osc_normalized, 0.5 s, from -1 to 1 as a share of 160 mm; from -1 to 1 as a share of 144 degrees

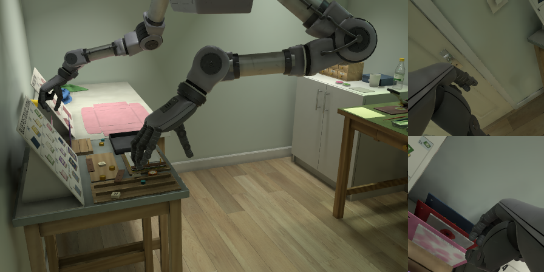R 453 -580 165, 5 1 -100, 100 0 5, 14, tips 15 32 124, 22 61 126, 5 62 125, -11 40 66, -27 38 60. L 217 313 266, 0 0 -100, -100 0 0, 96, tips 15 12 123, 26 -105 124, 5 -106 125, -16 -106 122, -40 -102 103. Base. Camera 412 1089 595, -33 -88 -33, -94 35 0

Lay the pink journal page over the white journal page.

[0.029, 0.002, -0.288, 0.000, -0.003, 0.000, 0.69, 0.000, 0.000, 0.000, 0.000, 0.000, 0.000, 0.000, 0.000, 0.000, 0.000, 0.000, 0.000, 0.000, 0.000, 0.000, 0.000, 0.000, 0.000, 0.000, 0.000, 0.000, -1.00, 0.000, 0.000, 0.000, 0.000, 0.000, 0.000, 0.000, 0.000, 0.000, 0.000, 0.000, 0.000, 0.000, 0.000, 0.000, 0.000, 0.000, 0.000]
